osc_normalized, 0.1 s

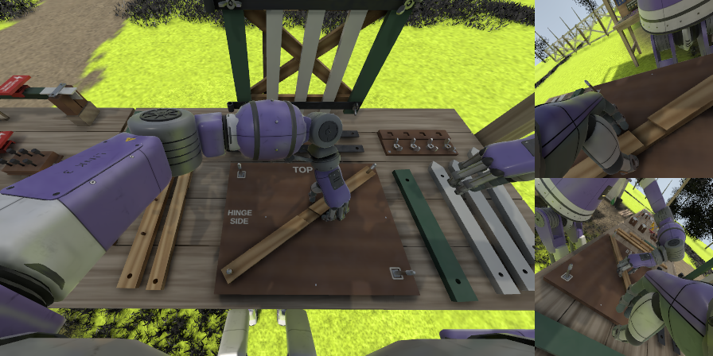R 312 -430 992, 0 0 -100, 3 100 0, 20, tips 15 29 125, 24 64 126, 6 65 126, -10 40 66. L 315 -145 861, -3 5 -100, 84 54 0, 43, tips 15 -18 125, 21 -76 125, 4 -76 125, -12 -76 121. Base. Head 0 60. Camera 138 0 1332, 50 0 -87, 0 -100 0

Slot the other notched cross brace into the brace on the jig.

[0.000, 0.000, 0.000, 0.000, 0.000, 0.000, 0.57, 0.000, 0.000, 0.000, 0.000, 0.000, 0.000, 0.000, 0.000, 0.000, 0.000, 0.000, 0.000, 0.003, 0.015, 0.135, 0.000, -0.001, 0.007, 0.11, 0.000, 0.000, 0.000, 0.000, 0.000, 0.000, 0.000, 0.000, 0.000, 0.000, 0.000, 0.000, 0.000, 0.000, 0.000, 0.000, 0.000]
